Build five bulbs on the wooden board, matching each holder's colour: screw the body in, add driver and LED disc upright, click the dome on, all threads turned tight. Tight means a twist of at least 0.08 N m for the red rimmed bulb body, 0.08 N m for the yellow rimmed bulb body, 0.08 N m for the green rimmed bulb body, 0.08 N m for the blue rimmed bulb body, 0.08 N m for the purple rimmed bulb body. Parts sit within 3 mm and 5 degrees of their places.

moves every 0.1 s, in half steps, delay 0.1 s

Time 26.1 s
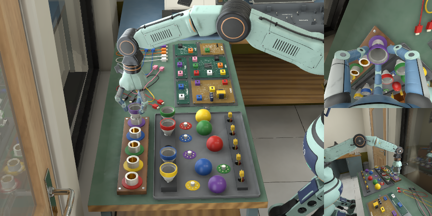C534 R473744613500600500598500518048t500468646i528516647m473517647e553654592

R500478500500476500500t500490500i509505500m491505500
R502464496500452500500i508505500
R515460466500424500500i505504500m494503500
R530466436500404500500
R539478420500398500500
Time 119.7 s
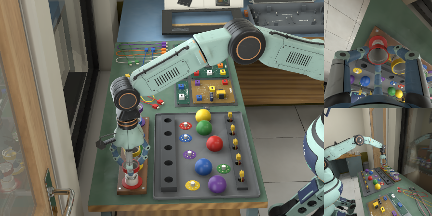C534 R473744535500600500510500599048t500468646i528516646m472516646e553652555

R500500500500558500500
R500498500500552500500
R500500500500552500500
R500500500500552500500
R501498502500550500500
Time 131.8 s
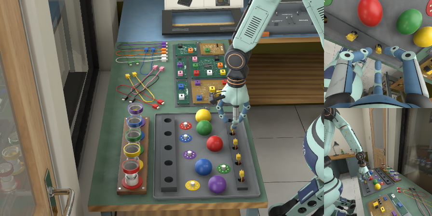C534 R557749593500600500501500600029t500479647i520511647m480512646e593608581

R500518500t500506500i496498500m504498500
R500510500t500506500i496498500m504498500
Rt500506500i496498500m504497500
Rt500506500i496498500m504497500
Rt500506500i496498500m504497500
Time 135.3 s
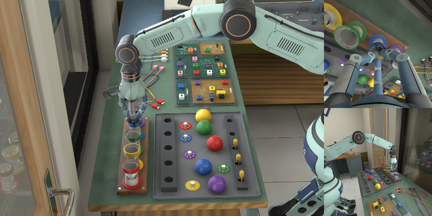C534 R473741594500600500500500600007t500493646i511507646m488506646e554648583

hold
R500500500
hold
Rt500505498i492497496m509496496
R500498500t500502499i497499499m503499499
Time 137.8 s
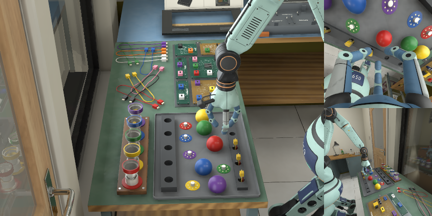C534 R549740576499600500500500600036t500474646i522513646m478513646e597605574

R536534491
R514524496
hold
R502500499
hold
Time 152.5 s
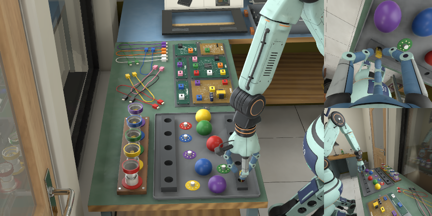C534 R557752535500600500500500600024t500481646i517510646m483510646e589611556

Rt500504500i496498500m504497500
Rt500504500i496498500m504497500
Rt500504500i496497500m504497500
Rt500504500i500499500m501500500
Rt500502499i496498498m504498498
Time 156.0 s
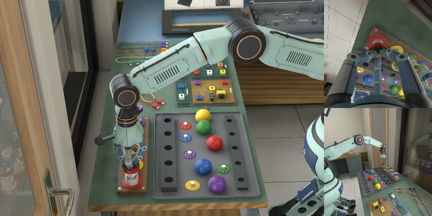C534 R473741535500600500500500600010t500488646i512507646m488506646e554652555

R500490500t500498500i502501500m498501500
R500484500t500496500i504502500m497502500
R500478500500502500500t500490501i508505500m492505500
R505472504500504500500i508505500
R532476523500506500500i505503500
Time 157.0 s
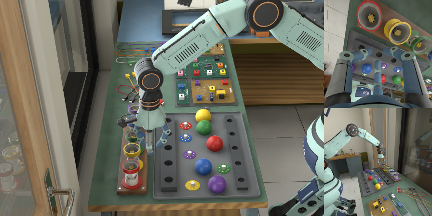C534 R491737549499600500509500600032t500476646i521512646m479512647e565631562

R584530562501508497500
R583532563501508497500
R579536561502508499500
R573542555502508499500
R550544538499508498500
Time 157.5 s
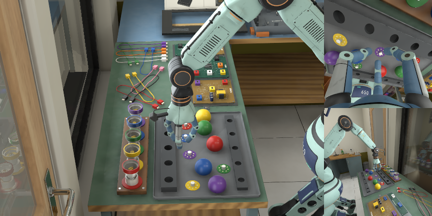C534 R514746566499600500517500598032t500476646i521512646m479512647e574620569

R525540520499506498500
R508526507
hold
R500500500
hold
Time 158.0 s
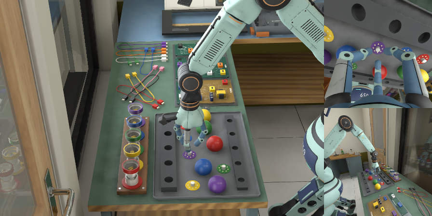C534 R519753570500600500521500598032t500476646i521512646m479512647e573621572

hold
hold
hold
R500520500t500504501i497498501m505498500
R500540500
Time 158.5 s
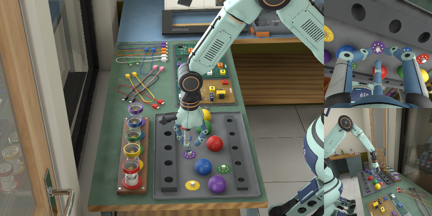C534 R519753570500600500521500598032t500476646i521512646m479512647e573621572

R500536500t500505500i496498500m505497500
R500518500t500506500i495497500m505497500
R500508500t500506500i495497500m505497500
R500506500t500505500i495497500m505497500
Rt500506500i495497500m505497500
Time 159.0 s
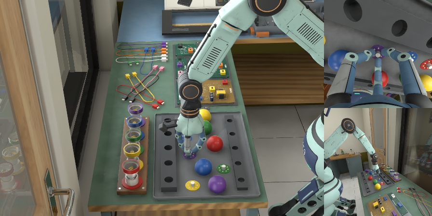C534 R519760570500600500521500598016t500485647i515508647m487508647e569625572

Rt500506500i495497500m505497500
R500500500t500501499i495497499m501499499
Rt500503498i496498498m504497498
Rt500507496i492496495m508495495
Ri492495495m510494495
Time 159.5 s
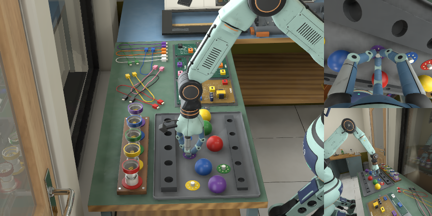C534 R519760570500600500521500598009t500488647i511506647m489506647e569625572

R500496500t500508497
R500480500m509495495
R496462505
R476450523
R453444543
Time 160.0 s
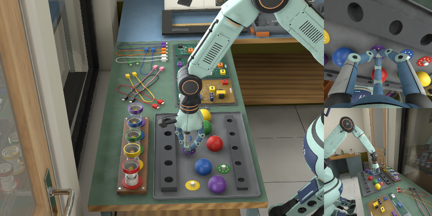C534 R517753572500600500521500598008t500488647i511506647m490506647e572622573

R440450556
R436460560
R431464565
R431466565
R431470565
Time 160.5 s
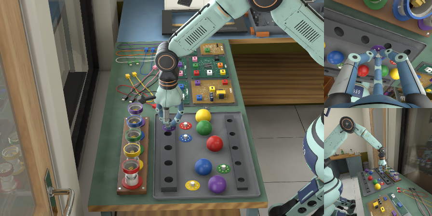C534 R499741589500600499521501598008t500488647i511506647m490506647e568626580

R429470564
R429472564t500508496i490495495m509494495
R431476565t500507496i491495495
R430482566t500508496i490494494m510493494
R432490562503502501500t500509495i489494493m511493493
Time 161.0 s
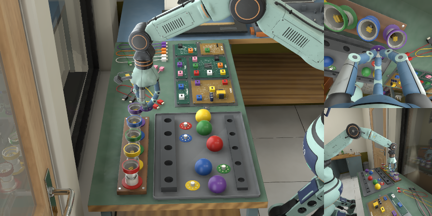C534 R481734605500600499521501598008t500488647i511506647m490506647e561637587

R453512543m512493493
R477528520501500502500
R491522505t500508496i490494495m510494494
Rt500506497i492495496m508495495
R500500500
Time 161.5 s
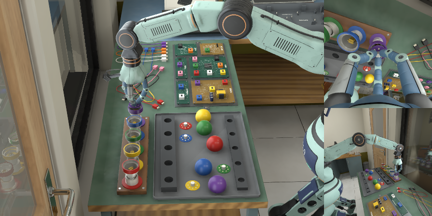C534 R473738613500600500521500598008t500489646i511506647m490506647e554652592

hold
hold
R500504500
R500508500
R500512500
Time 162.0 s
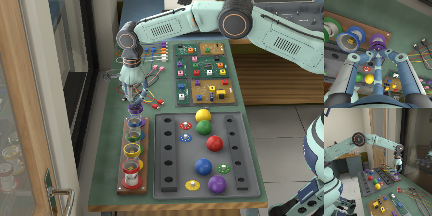C534 R473738613500600500521500598008t500488647i511506647m490506647e554651592

R500514500
R500512500
R499508498
R500506500
R500502500
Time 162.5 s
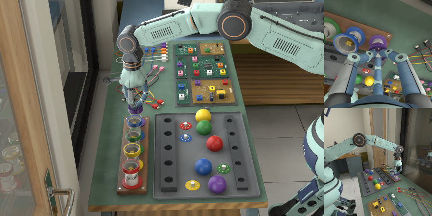C534 R473741613500600500521500598008t500488647i511506647m490506647e553653592

hold
hold
Rt500505498i494497497m506496497
Rt500502499i498499499m502499499
Rt500499500i501501500m499501500
Rt500497500i503501500m497502500
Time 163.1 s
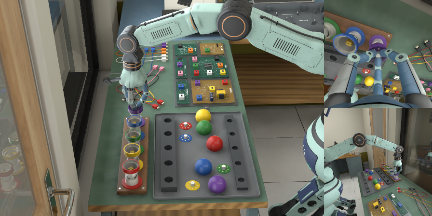C534 R473741613500600500521500598009t500488647i511506647m489506647e553653592

Rt500495500i504502500m496502500
Rt500489500i510505500m490505500
Ri508505500m492504500
Rt500494500
Rt500495501m495503501
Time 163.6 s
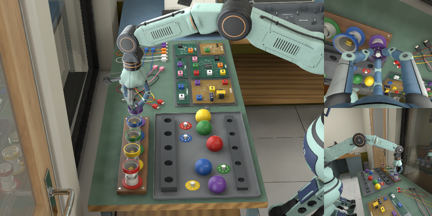C534 R473741613500600500521500598026t500479646i518510646m482510646e554653592

Rt500495501i504503501
Rt500495501i504503501m495503501
R500500500t500495501i505503501m495503501
R500496500t500495501m495503501
R500480500500504500500t500495501i504503501m496503501
R507466496500510500500t500497501i501501501m499501501
R539470480500516500500t500505499i494497498m506497498
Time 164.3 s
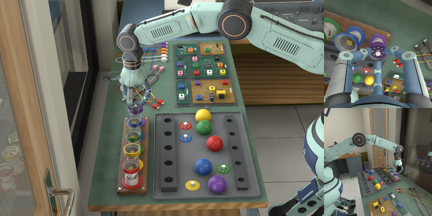C534 R473738613500600500523500597037t500473647i523513647m477513647e555650592

R576486463500520500500t500510497i489494496m511493496
R595504457500522500500t500502499i498499499m502499499
R599522455500522500500t500498501i503501501m497502501
R599534455499522498500t500496502m495503502
R595536457499520498500
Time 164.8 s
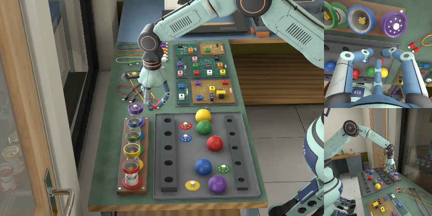C534 R492737604499600501540500592027t500478645i518511645m482510645e566630586

R593542458499520498500i501501501
R587548459499520498500
R559550470499518498500
R529544486499512498500
R511528496499506498500
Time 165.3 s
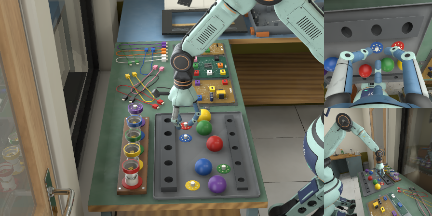C534 R515749593499600500557500583032t500476647i521512647m479512646e573622582

hold
hold
hold
R500522500t500505500i496497500m504498500
R500540500
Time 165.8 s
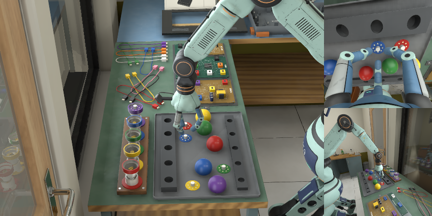C534 R516752593500600500559500581032t500476647i521512647m479512646e572623582

R498534501t500505500i496497500m504498500
R498518501t500505500i495498500m504498500
R500510500t500505500i495498500m504498500
R500506500t500505500i495498500m504497500
Rt500505500i495497500m504497500
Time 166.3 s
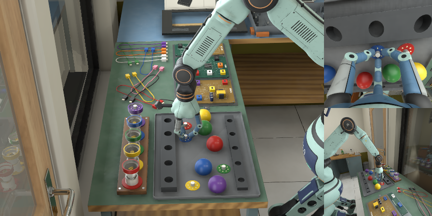C534 R516760593500600500559500581018t500484647i515509647m485509646e568627583

Rt500505500i495497500m504497500
Rt500505500i495497500m504498500
Rt500502498i497498498m503499498
Rt500505496i493496495m507496495
Rt500508494i489493492m511494493
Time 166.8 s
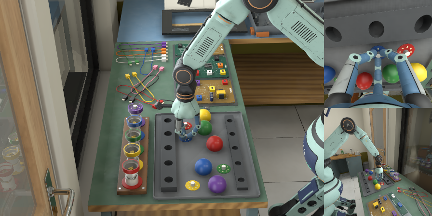C534 R516760593500600500559500581009t500488647i511507647m488507647e568627583

R500498500t500509496
R500482500
R495462499
R469442499m510494495
R438432501i489494494
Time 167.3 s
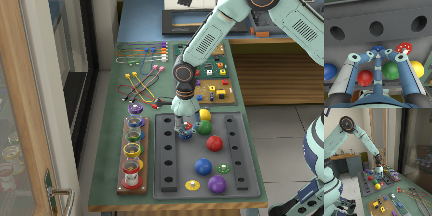C534 R516756593500600500559500581008t500489646i510506646m489507646e570625582

R416436502500502500500
R406446501
R403454500
R402458501
R400464502
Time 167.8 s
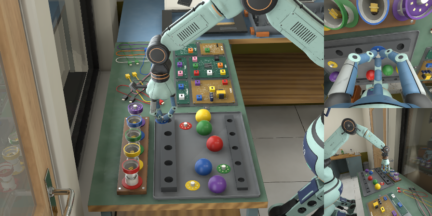C534 R493739593500600500559500581008t500489646i510506646m489507646e566629582

R402474501
R431502501
R466526501
R488522500
hold
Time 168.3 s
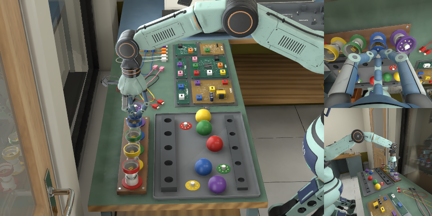C534 R473738594501600500559500581008t500489646i510506646m489507646e555647583

hold
hold
R498504501
R498508501
R501512502
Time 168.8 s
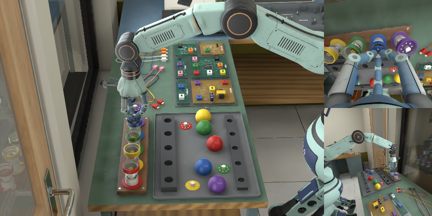C534 R473738593500600500559500581008t500489646i510506646m489507646e555647583

R500512500
R500512500
R500510500
R500506500
hold
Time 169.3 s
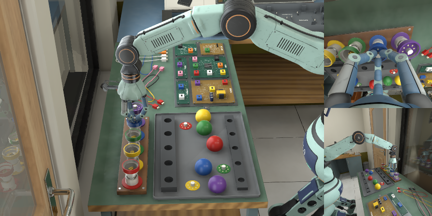C534 R473741594500600500559500581008t500489646i510506646m489507646e554648583

hold
Rt500506497i492496496m508495496
Rt500502499i497499499m503498499
Rt500499500i501500500m499501500
Rt500497500i503501500m497502500
Rt500495500i504502500m496502500
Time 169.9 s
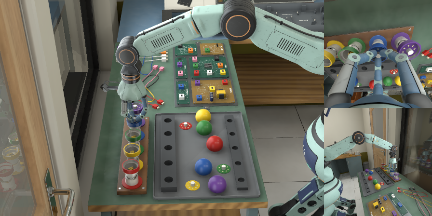C534 R473741594500600500559500581010t500488647i511507647m488507647e554648583

Rt500487500i510506500m490505500
Rt500490500i508505500m493504500
R500502500
Rt500494501i505503501
Ri505503501m496502501
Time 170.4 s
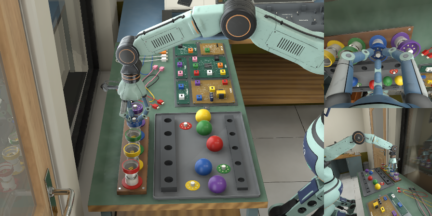C534 R473741594500600500559500581025t500480645i518510645m482510645e554648583

R500502500t500493502i506503502m496503502
R500500500i506504502m495503502
R500494500t500492503i506504502
R499480498500496500500i506503502m495503502
R503466494500490500500t500494502m497502501
R526466469500486500500t500502500i499499500m501500500
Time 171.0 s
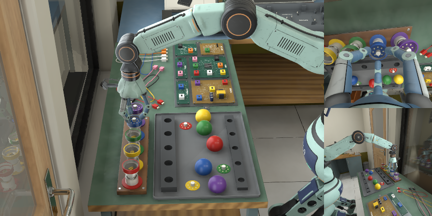C534 R473738593500600500557500582039t500472648i524514647m477513648e554647583

R547480441500484500500t500504499i497498499m502499499
R556494426500482500500
R560506424500482500500t500502499m502499499
R562512423499482498500
R561516421499482498500i499500500
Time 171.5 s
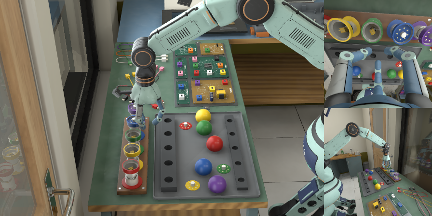C534 R488736574499600500542500591033t500476647i522512647m479512647e565630573

R559518422499482498500
R560518424500482500500
R560520424500482500500
R560520424499482498500
R558522425499482498500
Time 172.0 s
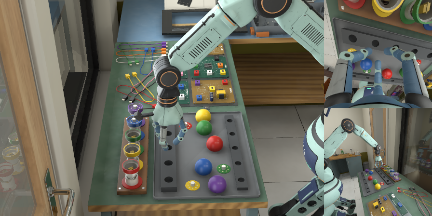C534 R503740555499600500527500596032t500476647i521512647m479512646e571624566

R556524426500484500500
R556530426499484498500
R554534430499482498500
R537538453500484500500
R518538476500490500500
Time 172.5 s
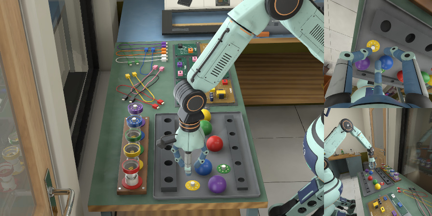C534 R518748535499600501510499599032t500476647i521512647m479512646e575622557

R507522492499496498500
R502506499
hold
hold
R498520501t500505500i496497500m504498500
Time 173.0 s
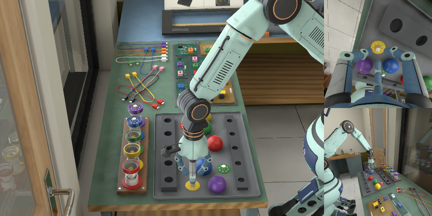C534 R520752533500600500508500600032t500476647i521512647m479512646e573624555

R498540501
R500534500t500505500i496497500m504498500
R500518500t500505500i495498500m504497500
R500508500t500505500i495498500m504497500
R500504500t500505500i495498500m504497500
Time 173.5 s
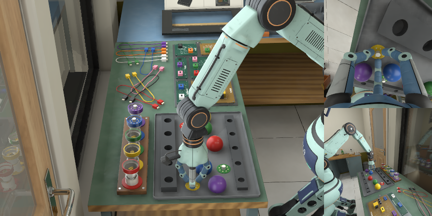C534 R520759534500600500508500600019t500483647i515509647m484509647e570627553

R500504500t500505500i495497500m504498500
Rt500505500i496497500m504498500
Rt500505500i495497500m505498500
Rt500501499i498498499m502499499
Rt500504497i493496496m506497496
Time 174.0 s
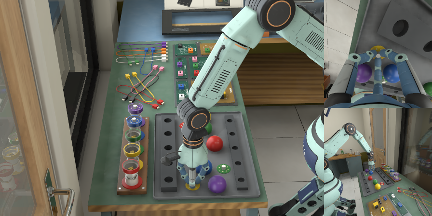C534 R520760533500600500508500600009t500488648i511507648m488507648e569628553

Rt500508495i489494493m510494493
R500498500t500509495i488493492m511494493
R500480500i489494493
R497462502t500507497i491495495m509495496
R473446513t500505498i493496496m507496497
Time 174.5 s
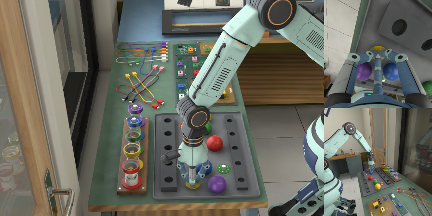C534 R519755534500600500508500600008t500489646i510506646m489506646e571625554

R445440525
R427444533
R420454537t500506497
R416460539
R416464539
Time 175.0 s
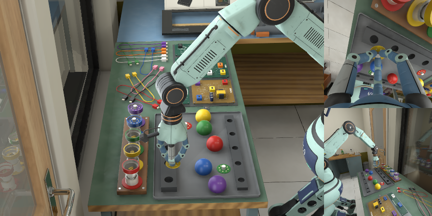C534 R502742541500600500508500600008t500488646i510506646m488506646e570626559

R416466539
R414468538
R412474539
R418486538t500507497i492495495m509495495
R445510525i491494495m510494495
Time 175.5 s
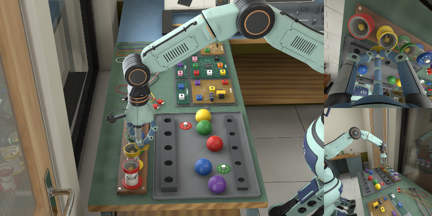C534 R477734553501600500507500600008t500489646i510506646m489506646e558641564

R474528511t500508496i489494494m511494494
R490522503t500507497i491495495m509495495
Rt500506497i493496496m507496496
hold
hold
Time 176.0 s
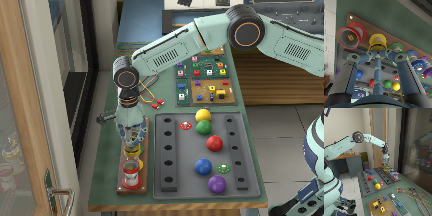C534 R473738555500600500507500600008t500489646i510506646m489506646e555646564

R500504500
R499508498
R499510498
R500512500
R500512500
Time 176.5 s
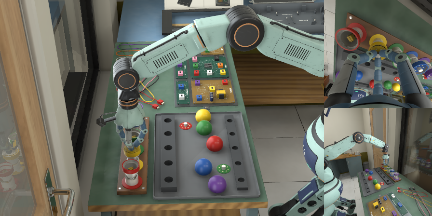C534 R473740555500600500507500600008t500489646i510506646m489506646e554647564

R500510500
hold
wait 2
Rt500503499i496498498m504498498
Rt500499500i499500500m501500500
Rt500498500i502501500m498501500
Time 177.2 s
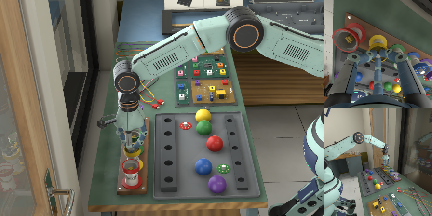C534 R473742555500600500508500600009t500488647i511506647m488507646e554648564

Rt500496500i504502500m496502500
Rt500489500i509505500m491505500
Ri509505500
hold
R500502500t500494501i506503501m494504501
